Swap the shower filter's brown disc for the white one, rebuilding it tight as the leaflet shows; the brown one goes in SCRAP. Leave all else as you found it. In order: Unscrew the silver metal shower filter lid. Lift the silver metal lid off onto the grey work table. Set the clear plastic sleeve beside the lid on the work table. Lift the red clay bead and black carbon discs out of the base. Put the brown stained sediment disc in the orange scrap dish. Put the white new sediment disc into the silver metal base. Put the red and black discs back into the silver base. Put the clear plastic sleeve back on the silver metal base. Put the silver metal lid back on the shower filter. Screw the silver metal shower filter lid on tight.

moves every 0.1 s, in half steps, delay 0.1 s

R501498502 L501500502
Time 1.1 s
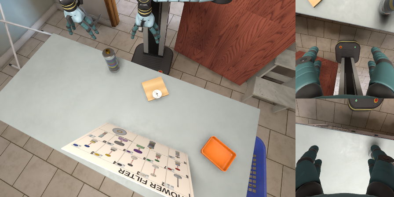C568 R416640400500600500597500477112t519434631i519566631m481566631r481434631e382596468 L497642395500600500403500523112t519566631i519434631m481434631r481566631e573587401

B504502497
B514508489
R502500499 L502500499 B526516479
B537522470
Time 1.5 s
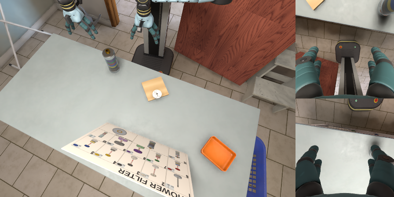C568 R414639399501600500597499475112t519434631i519566631m481566631r481434631e382596467 L495642392500600500403500525112t519566631i519434631m481434631r481566631e572587397

B545526465
B548527463
B545526465
B537522470
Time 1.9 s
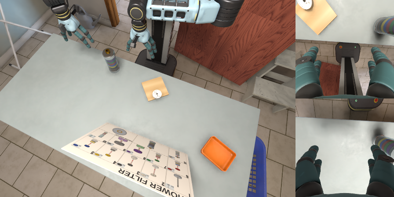C568 R411640386500600501594500465112t519434631i519566631m481566631r481434631e386596459 L491642370500600501406500535112t519566631i519434631m481434631r481566631e568587371

B527515478
B514508488
hold
hold
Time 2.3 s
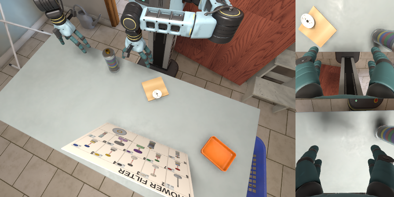C568 R408640380500600500592500460112t519434631i519566631m481566631r481434631e387596454 L487642361500600500408500540112t519566631i519434631m481434631r481566631e563587354

hold
hold
hold
hold
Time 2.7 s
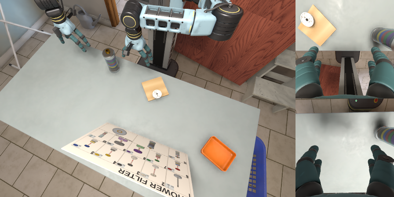C568 R408640381500600500592500460112t519434631i519566631m481566631r481434631e388596454 L487642362500600500408500540112t519566631i519434631m481434631r481566631e563587354

hold
hold
hold
hold
